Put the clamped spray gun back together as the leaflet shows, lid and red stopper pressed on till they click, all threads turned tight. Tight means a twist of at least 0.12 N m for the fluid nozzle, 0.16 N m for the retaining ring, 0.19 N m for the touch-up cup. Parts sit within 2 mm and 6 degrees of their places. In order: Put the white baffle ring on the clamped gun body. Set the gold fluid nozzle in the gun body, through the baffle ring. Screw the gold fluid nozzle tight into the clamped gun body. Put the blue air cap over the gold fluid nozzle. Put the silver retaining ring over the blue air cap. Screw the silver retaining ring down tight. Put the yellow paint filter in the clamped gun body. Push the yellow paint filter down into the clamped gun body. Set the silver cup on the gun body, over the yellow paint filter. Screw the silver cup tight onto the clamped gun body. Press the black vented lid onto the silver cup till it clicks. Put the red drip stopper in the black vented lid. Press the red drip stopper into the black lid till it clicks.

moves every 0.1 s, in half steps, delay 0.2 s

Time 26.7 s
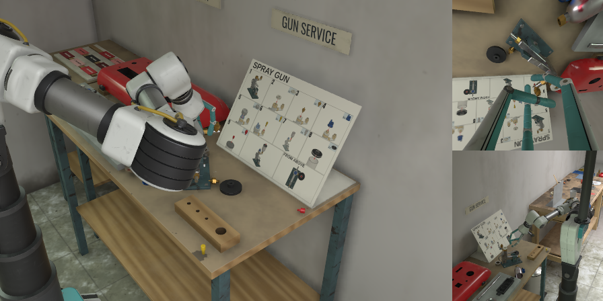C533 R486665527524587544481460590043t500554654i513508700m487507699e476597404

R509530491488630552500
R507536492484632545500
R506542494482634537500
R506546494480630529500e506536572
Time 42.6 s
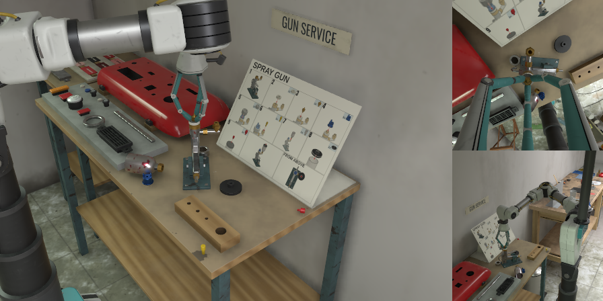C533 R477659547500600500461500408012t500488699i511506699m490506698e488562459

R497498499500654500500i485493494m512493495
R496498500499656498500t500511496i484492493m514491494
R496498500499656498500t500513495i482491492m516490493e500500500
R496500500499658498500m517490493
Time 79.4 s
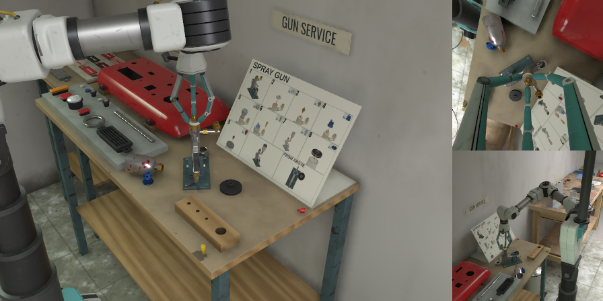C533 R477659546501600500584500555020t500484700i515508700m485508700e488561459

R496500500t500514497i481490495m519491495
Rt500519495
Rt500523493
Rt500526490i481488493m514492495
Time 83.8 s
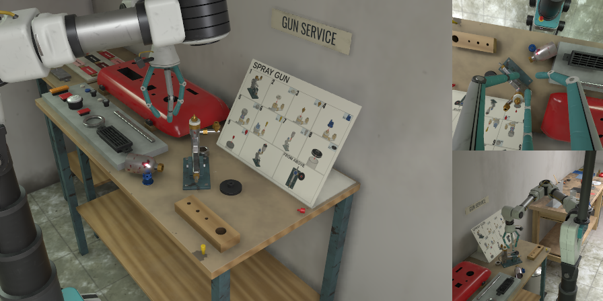C533 R458653538500600491459508591042t500472699i523513699m476514699e487558460

R459522484493362516500
R462526485494362517500
R464528485495362519500
R465534487493362520500e501524513
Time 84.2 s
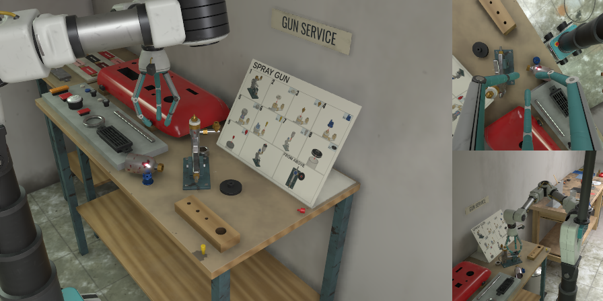C533 R452656535500599488407505537042t500472699i523513699m476514699e487559462

R469538490494362522500e497524520
R472544490494362522500e496524523
R476548493495362523500
R480552493495362523500
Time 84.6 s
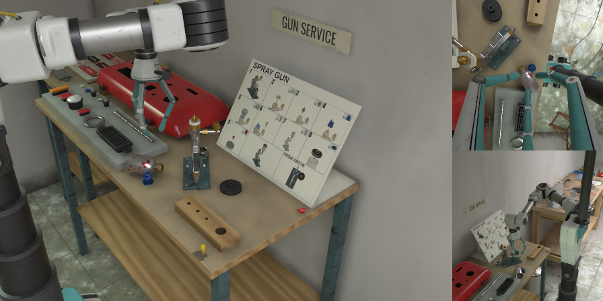C533 R447662532500599484408493461042t500472699i523513699m476514699e486563465

R483560494494364526500
R485566494494370526500e496536518
R486566496495402521500
R490560499498438513500
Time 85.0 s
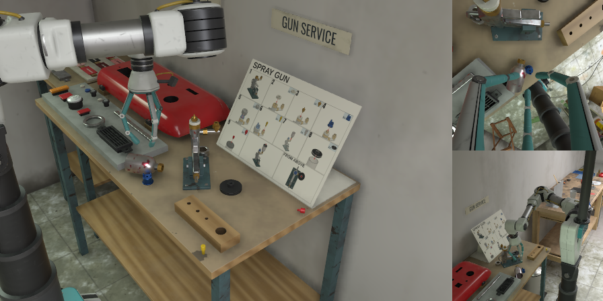C533 R444671531500598480462482409042t500472699i523513699m476514699e486569469

R495542498
hold
hold
hold
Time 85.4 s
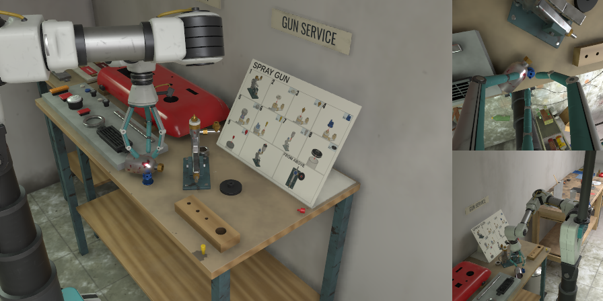C533 R443680530500598479498479402042t500472699i523513699m476514699e485574472

hold
Rt500512500i502501500m499501500
Rt500518497
Rt500523492
Rt500523491m499500500
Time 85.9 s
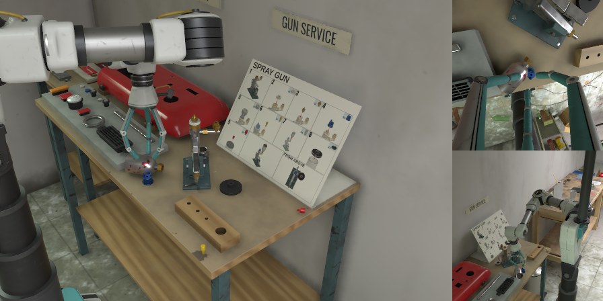C533 R443681530500598479498479402038t500480699i524514699m476514699e485575472

Rt500522490
Rt500521489
Rt500520487
Rt500519486
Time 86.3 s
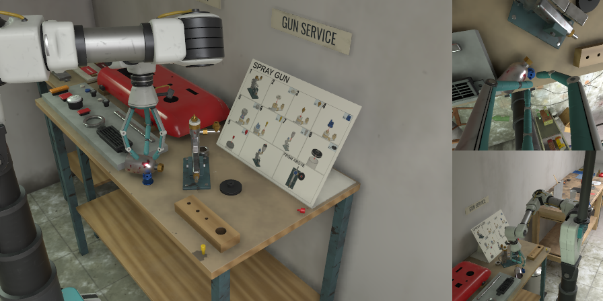C533 R443681530500598479498479402033t500510687i525514699m475514699e485575472

Rt500518485
Rt500516486
Rt500514489
Rt500512491
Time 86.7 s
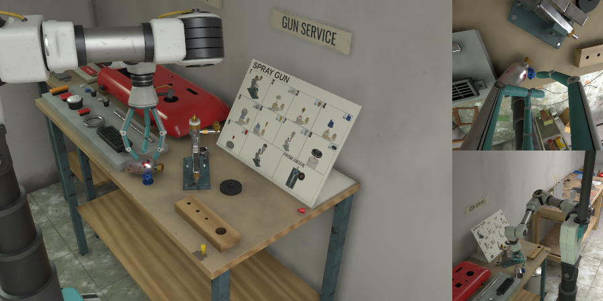C533 R443681530500598479498479402050t500536668i525514699m475514699e485575472

Rt500510492
hold
R496514497
R496538493
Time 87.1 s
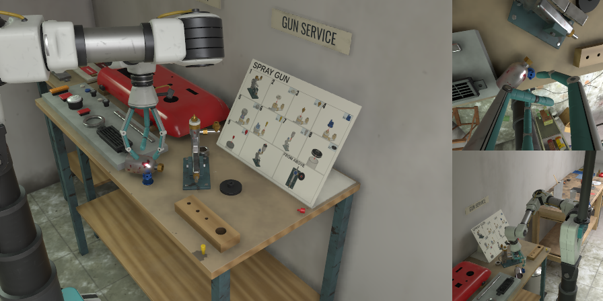C533 R443681530500598479498479402061t500552655i525514699m475514699e485575472

R497562486
R498576483
R498574483
R497562486
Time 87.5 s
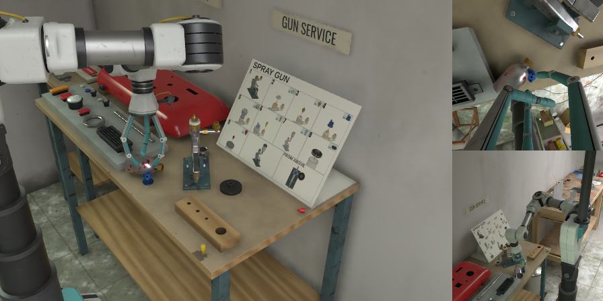C533 R443687529500598479498479402061t500553654i525514699m475514699e485578472

R498542492
hold
R497508499
hold
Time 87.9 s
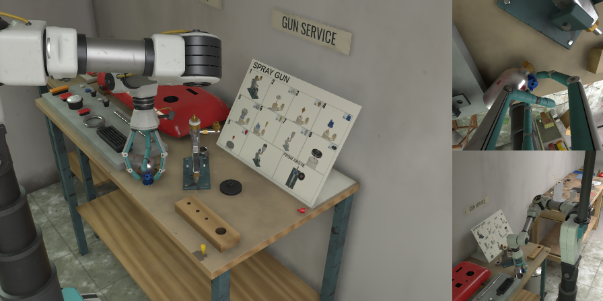C533 R443697527500598479498479402061t500553654i525514699m475514699e484585471

hold
hold
Ri492495500m508496500
hold
hold
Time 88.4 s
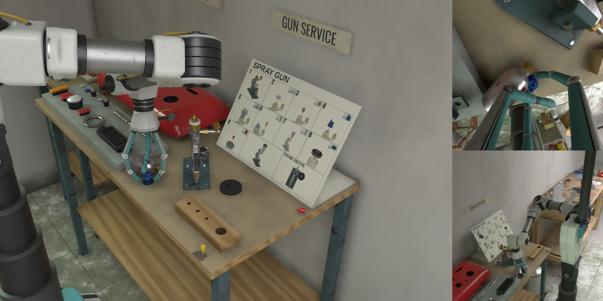C533 R443698527500598479498479402061t500553654i525514699m475514699e484585471

Ri498499500
Ri497500500m503498500
Ri496500500m504497500
Ri495500500m505497500
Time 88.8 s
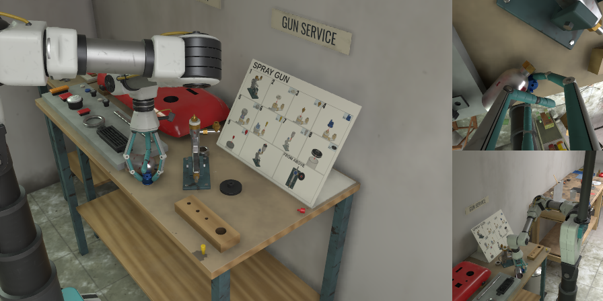C533 R443698527500598479498479402051t500553654i519510700m482511700e484585471

Ri494499499m505497499
Ri493499498m506499498
Ri493498498
hold
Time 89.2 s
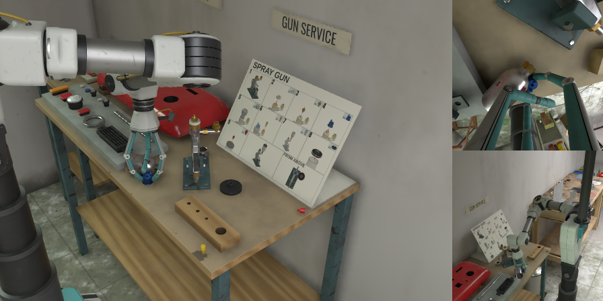C533 R443697527500598479498479402050t500553654i518510700m482508700e484585471

hold
R497468499
R497434499502502499500
R501390502504514498500e515430473
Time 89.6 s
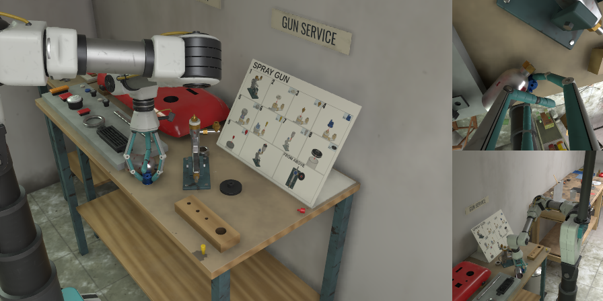C533 R443697527500598479498479402049t500553654i517510700m482509700e484585471

R505362504504532498500
R518346508505566497500
R534346516507600496500
R554360523508624498500e512428418
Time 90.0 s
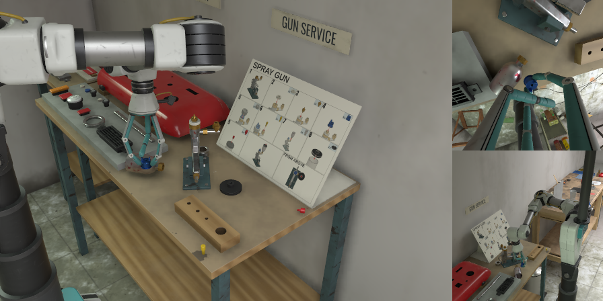C533 R444681527499598481488481403049t500553654i517510700m482509700e486577468

R573378533506636499500
R593404544504640503500
R611426555501640506500e503474455
R622448560498632508500e501484481
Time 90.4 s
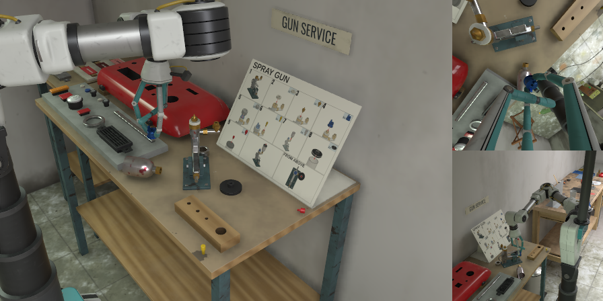C533 R452659532490599490429485431049t500553654i517510700m482509700e488565457

R626464563496616509500e500492500
R605486554495578507500e499504519
R576500542497542504500e498508522
R541506525
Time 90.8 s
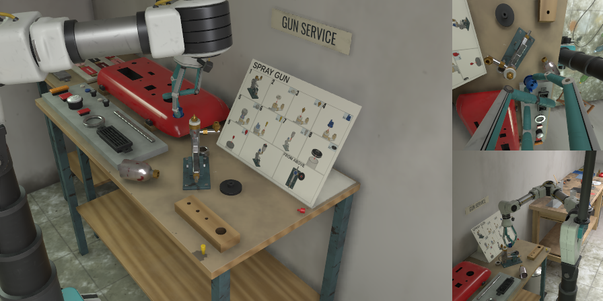C533 R472650542481598499402481494049t500553654i517510700m482509700e488561452

hold
hold
hold
R497498499
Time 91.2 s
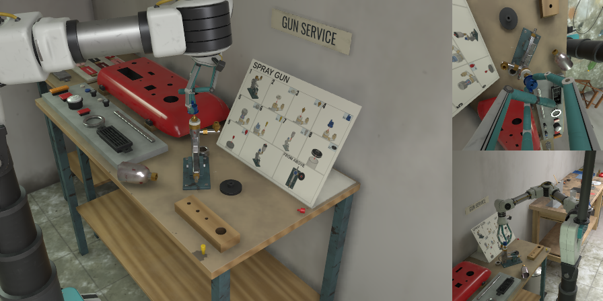C533 R479651546479598501402479506049t500553654i517510700m482509700e488562456

hold
hold
hold
hold
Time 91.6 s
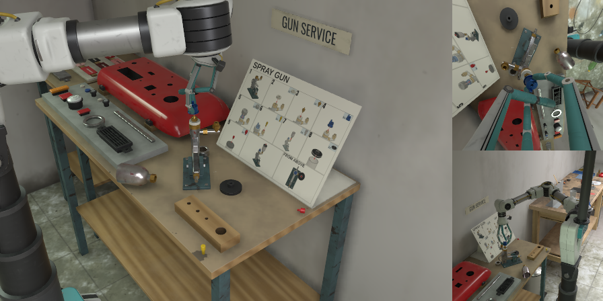C533 R479651546480598501402480506049t500553654i517510700m482509700e488562456

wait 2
R498500501
R501502502
R501506502
R499510503
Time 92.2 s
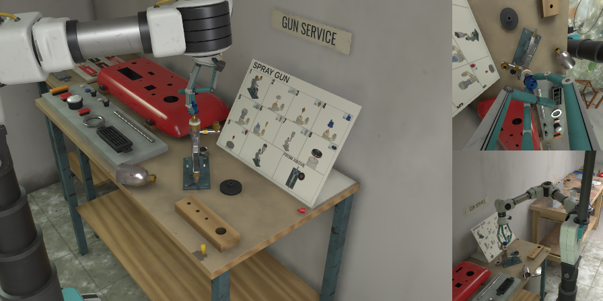C533 R479651546480598501402480506049t500553654i517510700m482509700e488562456

R496518502
R496526500
R497526499
R497522499
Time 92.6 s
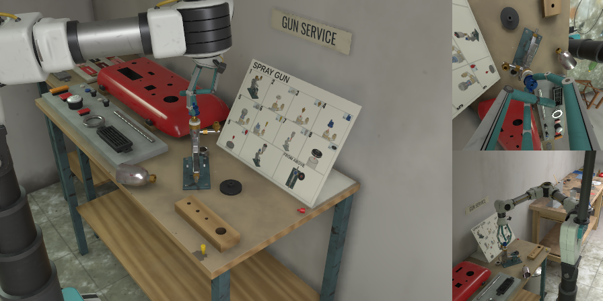C533 R480653547480598501402480506049t500553654i517510700m482509700e488563456

R497514499
R496510500
R496506500
hold
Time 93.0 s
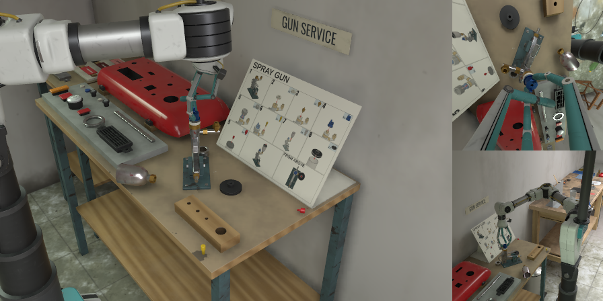C533 R480657546480598501402480506049t500553654i517510700m482509700e488565456

hold
hold
hold
hold
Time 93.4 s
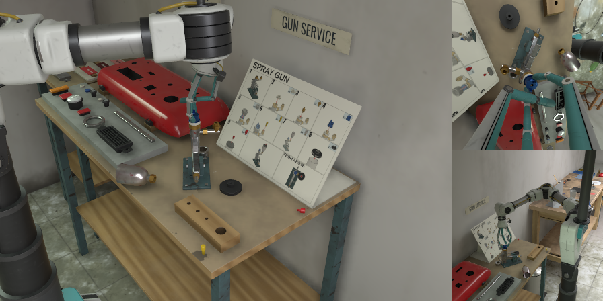C533 R480658546480598501402480506049t500553654i517510700m482509700e488566456

hold
hold
R498498501
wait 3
Ri510506500m487508500
Ri513508500m488507499
Ri514507500m487507499
Ri503501500m498501500
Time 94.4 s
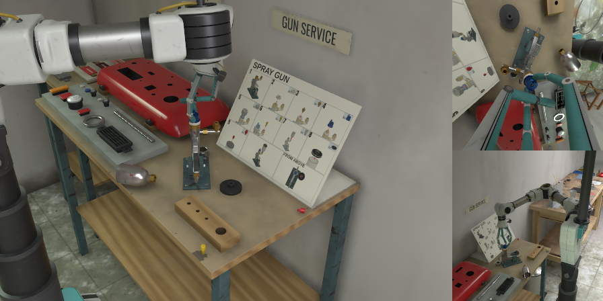C533 R480658546480598501402480506052t500553654i518511700m480510700e488566457

Ri496498500m503499501
Rm505498501
Rm504499500
hold
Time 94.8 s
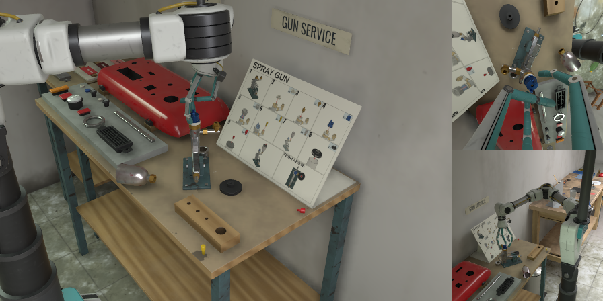C533 R480659546480598501402480506067t500553654i528516700m471516699e488566457

hold
R471500505491512496500
R444504515481528490500
R419514536466550480500e479478598
R413524557456568470500
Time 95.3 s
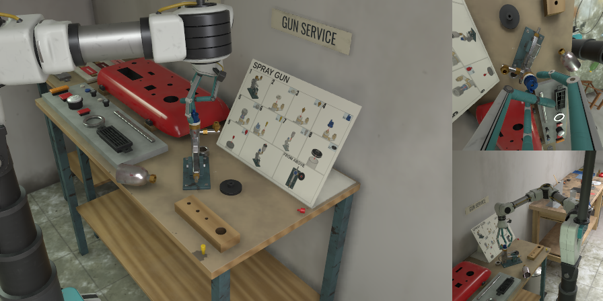C533 R480659546480598500402480507062t500553654i526515700m474515700e488566457

R428536576450578459500
R450548587451584452500
R468564586454584446500
R481574581460582440500
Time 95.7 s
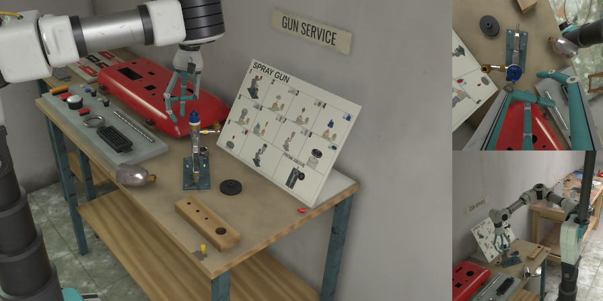C533 R468662553491598484409498540062t500553654i526515700m475515700e483563478

R499584564465576437500e369576664
R520590548470570434500e363604637
R546586518479554445500e397616587
R568580487488536461500e441604537
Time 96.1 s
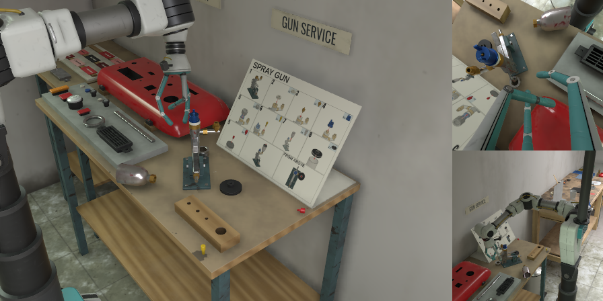C533 R466674564507591460441537572062t500553654i526515700m475515700e465571509

R577562466495518478500e481570503
R570546461
R546526472
hold
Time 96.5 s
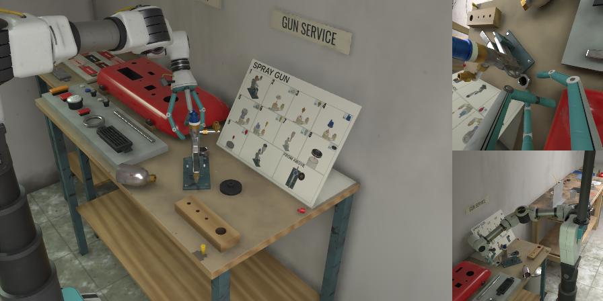C533 R476686565517583447472556578062t500553654i526515700m475515700e452587519

hold
hold
hold
Ri507504500m493504500
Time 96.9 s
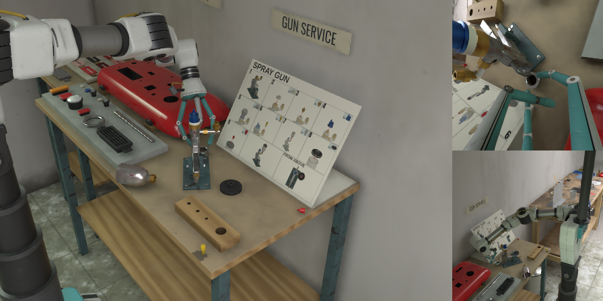C533 R482690561518583447473556579062t500553654i526515700m475515700e453589517

hold
hold
hold
hold
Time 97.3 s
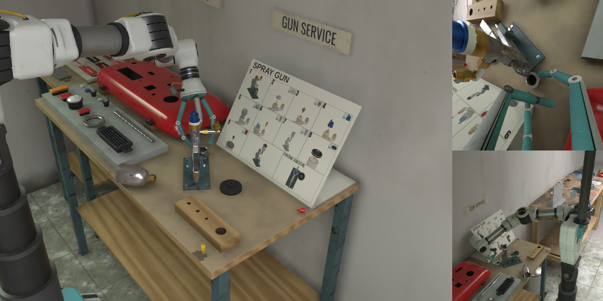C533 R482690561518583447473556579070t500553654i531518700m469518700e453589517

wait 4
R500510491
R502520483
R503526480
R502522483
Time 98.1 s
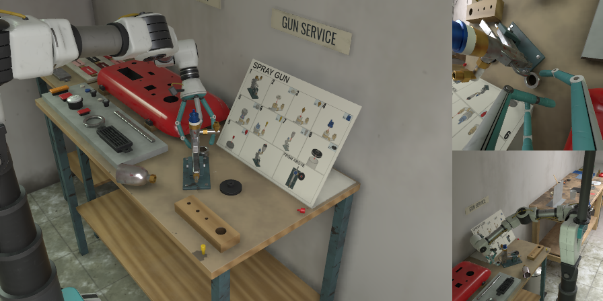C533 R482691561518583447473556579072t500553654i532519700m468519699e453589517

R500514488
hold
hold
hold
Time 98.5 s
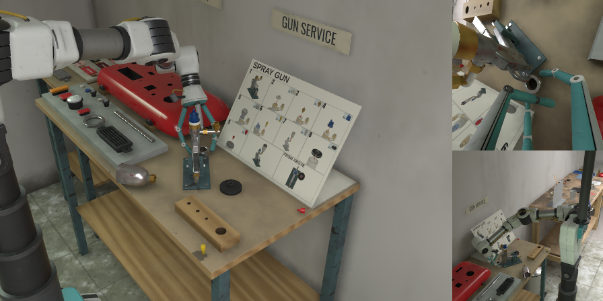C533 R483695558518583447473556579072t500553654i532519700m468519699e455591515

hold
Ri491495500m509495500
hold
hold
Ri497498500m504498500
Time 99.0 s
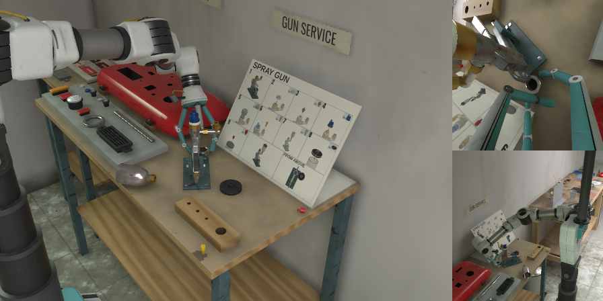C533 R483695558518583447473556579065t500553654i528516700m472516700e455591515

Ri495497499m506497500
Ri492497498m508496499
Ri490497497m509496498
Ri488497497m510498497
Ri487498496m511499496
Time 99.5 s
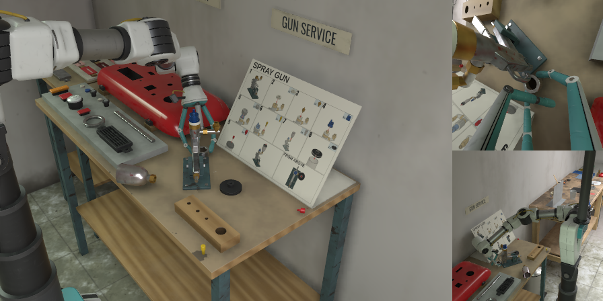C533 R483695558518583447473556579060t500553654i525513700m476513700e455591515

Ri486499497m513501496
hold
hold
R494488522504482503500
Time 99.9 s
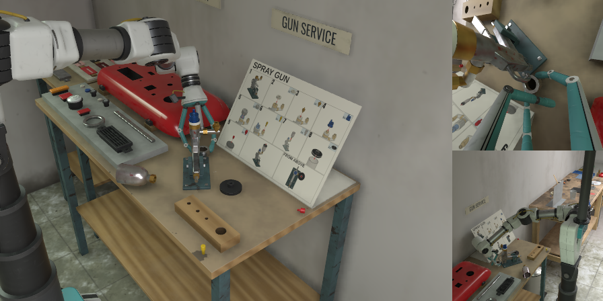C533 R483695558518583447473556579059t500553654i524513699m475513699e455591515

R490478544507462505500
R486464565508434507500
R482454571510414506500e520440496
R480442563506400503500e531422485
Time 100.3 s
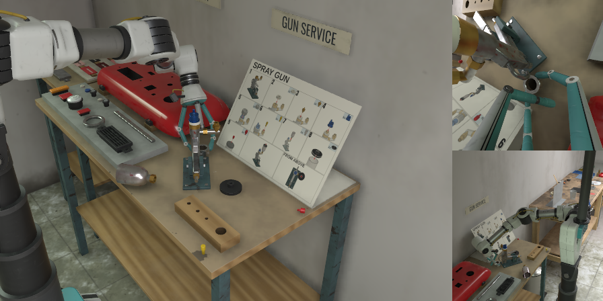C533 R483694561521584450466554577060t500553654i524513699m475514699e455590515

R480428550504394500500e541410475
R479414528499394494500e545396461
R477400508497398490500
R480388484494420489500
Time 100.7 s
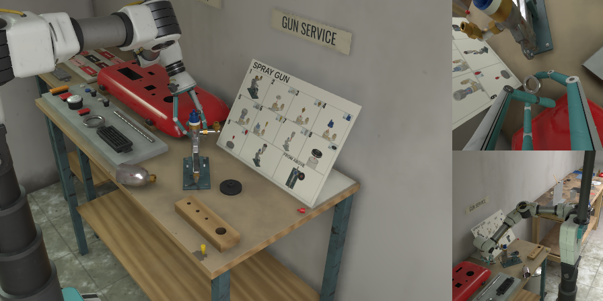C533 R481686573540586470431550552060t500553654i524513699m475514699e459579514

R481378465496446493500
R485374451497472495500e531396440
R487372443e525402438
R487374436e518404437
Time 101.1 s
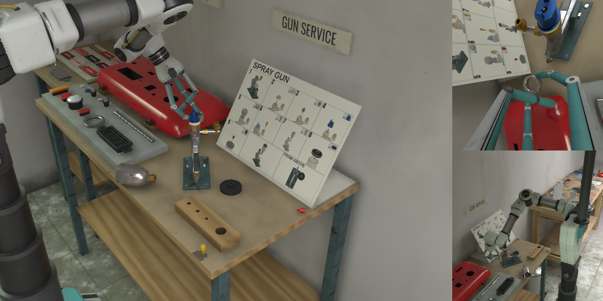C533 R480669574555583492418555513060t500553654i524513699m475514699e467561505

R489378431
R494388419498502501500
R498410410
R503460407
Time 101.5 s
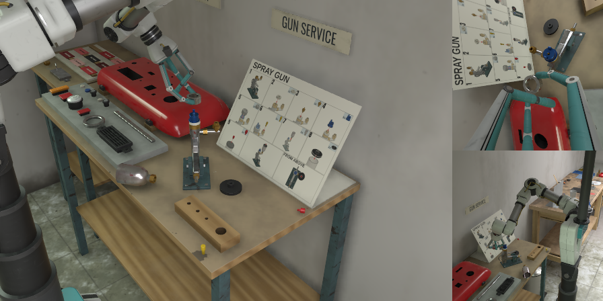C533 R478649564556583495418556509060t500553654i524513699m475515699e471544494

R507512414
R506548444
R503554476
R496538497
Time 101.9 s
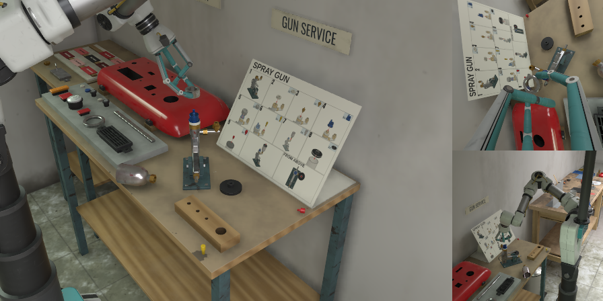C533 R479639550555583495417556509060t500553654i524513699m475515699e475537481

hold
hold
hold
hold
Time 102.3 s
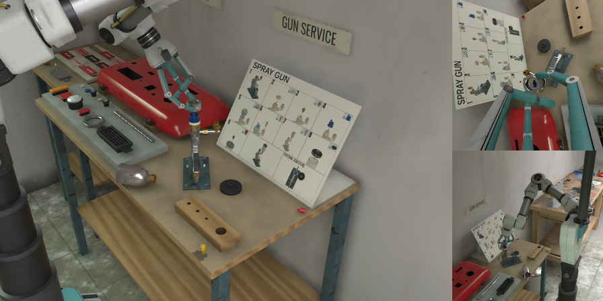C533 R479647546555583494417556509060t500553654i524513699m475515699e477541481

R497506499502500499500
R496512497504500500500e505506493
R496522497e505512497
R498526496e504514500
R497526499
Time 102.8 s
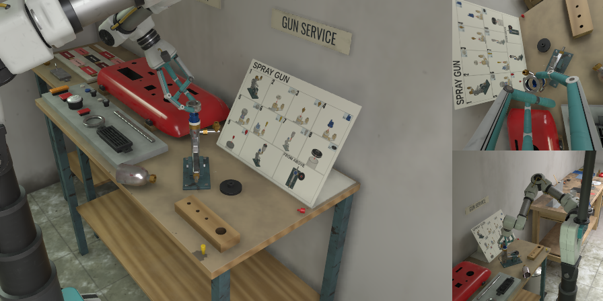C533 R479648546556583495418556510060t500553654i524513699m475515699e477542481

R498524501
R496520502
R497516499
R497510499
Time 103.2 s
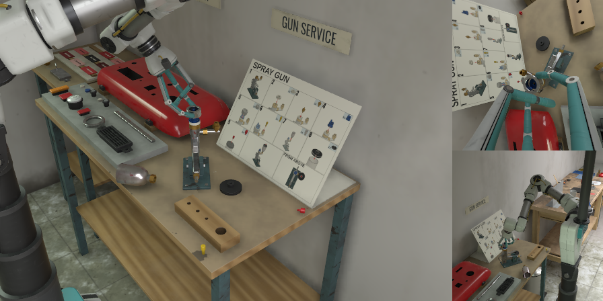C533 R479652546555583496417556510060t500553654i524513699m475515699e478544481

hold
hold
hold
hold
